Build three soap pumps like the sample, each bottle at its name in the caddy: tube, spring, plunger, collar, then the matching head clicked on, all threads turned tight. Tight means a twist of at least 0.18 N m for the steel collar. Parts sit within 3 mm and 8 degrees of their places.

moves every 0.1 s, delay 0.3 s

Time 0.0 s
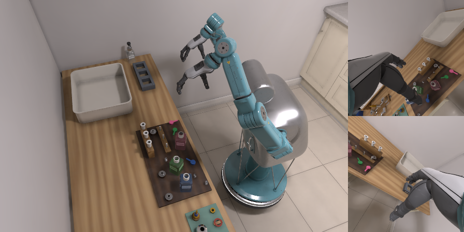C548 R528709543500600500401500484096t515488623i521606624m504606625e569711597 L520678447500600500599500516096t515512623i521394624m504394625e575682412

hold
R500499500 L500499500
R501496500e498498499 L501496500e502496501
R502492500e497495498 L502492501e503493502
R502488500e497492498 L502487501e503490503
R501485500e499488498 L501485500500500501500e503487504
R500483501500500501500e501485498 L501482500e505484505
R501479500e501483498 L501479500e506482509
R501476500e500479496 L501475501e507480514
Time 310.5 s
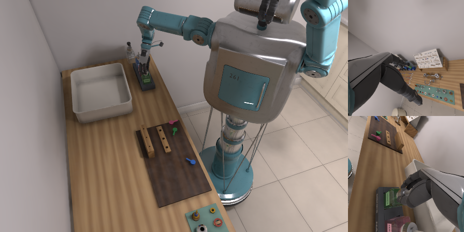C548 R456753571500600500463500407024t518528624i525564625m507569625e469654548 L553566389491598484547519586096t515512623i521394624m504394625e607584429

R499500500500505500500t506538483m499480492
R499500500500505500500
hold
hold
hold
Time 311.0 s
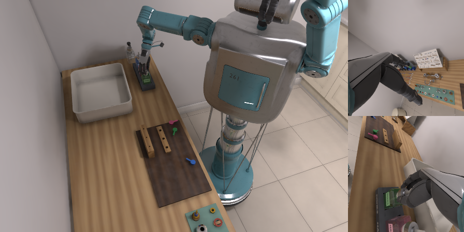C548 R456753571500600500458500409024t517528624i525564625m507569625e469654548 L553566389491598484547519586096t515512623i521394624m504394625e607584429

Rt504520494i498491497m499489496
Rt501500500i500499500m500499500
Rt500499500i500501500m500501500
Rt500499500i500502500m500502500
Rt501499500i500502500m500502500
Rt501498500i500503500m500502500
Rt500492500i499509500m500507500
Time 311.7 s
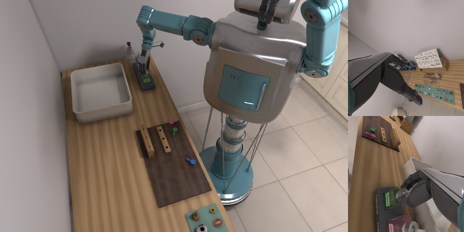C548 R456752571500600500456500410028t516525625i525565625m507570625e468653548 L553566389491598484547519586096t515512623i521394624m504394625e607584429

Rt499493500i499510500m499506500
Rt499496500i499506500m499503500
Ri499501500m499498500
hold
Ri500499500
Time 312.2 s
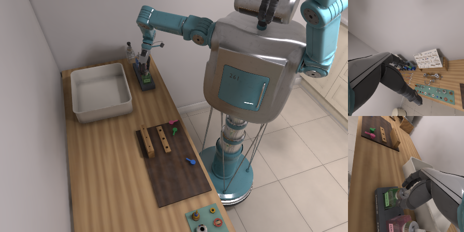C548 R456753571500600500456500410043t516518625i524575625m507577626e469653548 L553566389491598484547519586096t515512623i521394624m504394625e607584429

R500500500500496500500
R500500500500488501500
R500500500500477501500
R500500501501466500500
R499500501501465500500
R499500500500472500500
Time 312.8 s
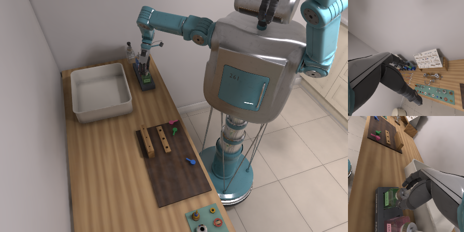C548 R456753571499600500467500406042t515518625i524575625m506575625e469654548 L553566389491598484547519586096t515512623i521394624m504394625e607584429

R500500500500482500500
hold
hold
hold
hold
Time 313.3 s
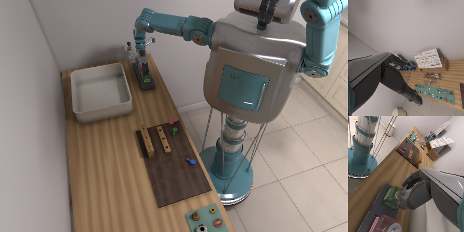C548 R456753572499600500515500401042t515518625i524575625m506575625e469657549 L553566389491598484547519586096t515512623i521394624m504394625e607584429

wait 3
R500500500500499500500t500505500i500495500m500495500
R501500499
Rt500505500i500495500m500495500
Rt500505500i500495500m500495500
R500500500500501500500t500505500i500495500m500495500
Rt499500500i500495500m500499500
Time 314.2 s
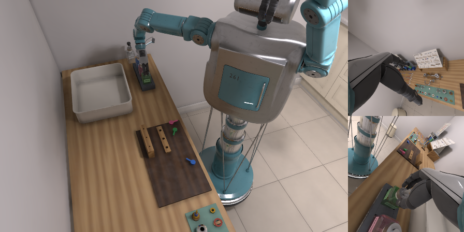C548 R456753572499600500515500401035t515521625i524572625m506571626e469657549 L553566389491598484547519586096t515512623i521394624m504394625e607584429

Rt500503499i499500500m500499499
Rt501518495i499494498m500492497
R500500500500505500500t503532489i498487496m500485494
R500500500500509500500t504540483i498481493m499480491
R500500500500509500500
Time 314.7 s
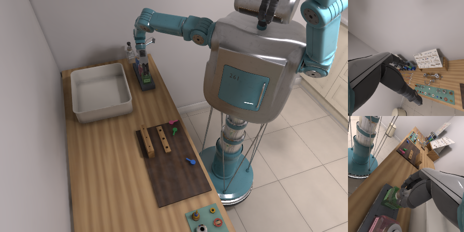C548 R456753571499600500515500401030t515523625i524567626m506568626e469657549 L553566389491598484547519586096t515512623i521394624m504394625e607584429

R500500500500507500500t505538484m499479491
R500500500500506500500t505534486i497485495m500481492
R499500500500506500500t506538484i497483494m499479491
hold
R500500500t508538483
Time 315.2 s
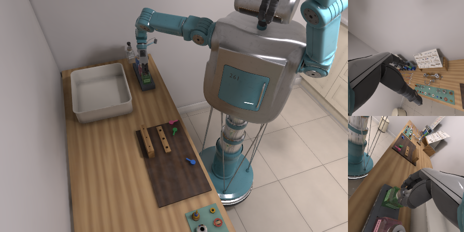C548 R456753571499600500503500400025t514527624i525565625m506568625e469656549 L553566389491598484547519586096t515512623i521394624m504394625e607584429

R500500500
hold
hold
R500500500500504500500
R500500500500507500500
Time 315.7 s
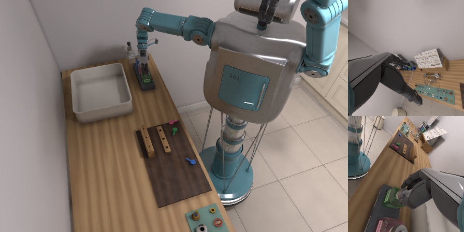C548 R456753572499600500498500400025t513527624i525564625m505568625e469656549 L553566389491598484547519586096t515512623i521394624m504394625e607584429

hold
hold
Rt510538484i496483494
hold
hold
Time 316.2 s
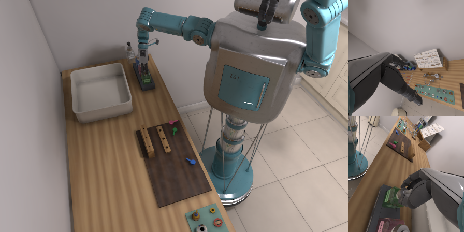C548 R456753572499600500492500400024t513527624i525565625m505568625e469656549 L553566389491598484547519586096t515512623i521394624m504394625e607584429

R500500500500504500500
R500500500500507500500
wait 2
Rt511538483
R499500500500501500500
hold
